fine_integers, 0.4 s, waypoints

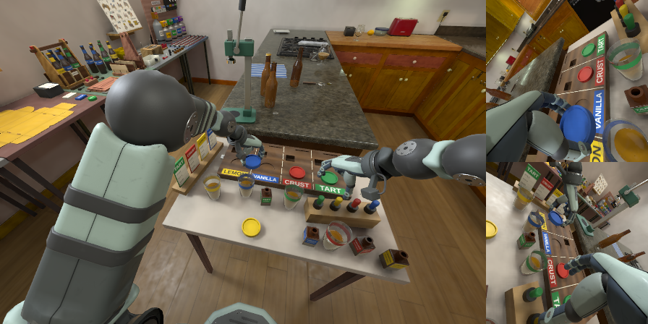R 480 -158 189, 0 0 -100, 77 64 0, 73, tips 12 -4 104, 20 82 105, 5 82 105, -9 34 55. L 579 86 134, -1 1 -100, -74 68 2, 56, tips 13 -5 104, 20 -74 106, 5 -73 105, -9 -36 47. Base. Camera 133 17 579, 68 16 -71, 22 -98 0
47975,-15784,18861,-13316,-28450,-51,7289,1226,-375,10421,2024,8165,10526,498,8184,10516,-868,3394,5494,57894,8591,13378,12586,-28669,-203,5581,1284,-539,10450,2016,-7417,10562,510,-7344,10526,-859,-3561,4676,0,0,0

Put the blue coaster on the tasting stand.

48079,-15742,18870,-13310,-28447,-44,7254,1233,-224,10421,2013,8104,10523,497,8204,10516,-869,3397,5494,64100,3849,8378,13255,-28484,-204,4104,1378,-1973,10353,1894,-6791,10576,511,-6503,10422,-856,-3518,4709,36,50,2
